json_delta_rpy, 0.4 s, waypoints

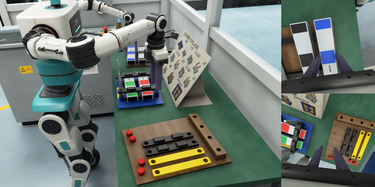R 500 -260 1037, 0 0 -100, 32 -95 0, 41. L 374 471 867, 0 0 -100, -100 0 0, 56. Base. Camera 440 -1099 1539, -1 84 -55, 100 -2 -4

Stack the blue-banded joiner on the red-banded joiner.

{"right": {"position": {"x": -0.4, "y": 0.7, "z": 0.4}, "rotation": {"roll": -0.2, "pitch": 0.0, "yaw": -0.4}}, "left": {"position": {"x": -0.2, "y": 0.1, "z": 10.0}, "rotation": {"roll": 0.0, "pitch": -0.1, "yaw": 0.5}, "grip": 0.36}, "base": {"forward": -0.2, "left": 0.0, "turn_left": 0.0}}
